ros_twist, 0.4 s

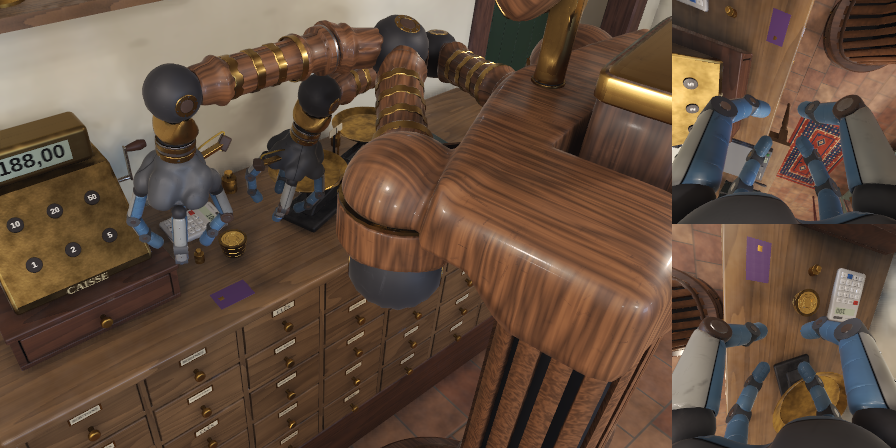R 556 -1 176, 29 14 -95, 66 -74 9, 69, tips 0 -44 180, 45 0 179, 0 44 179, -45 0 179. L 481 302 298, 12 2 -99, -60 -79 -9, 59, tips 0 40 179, 39 0 179, 0 -39 179, -39 0 178. Base. Camera -232 742 973, 50 -60 -62, -75 -66 2

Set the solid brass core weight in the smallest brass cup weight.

finished: true
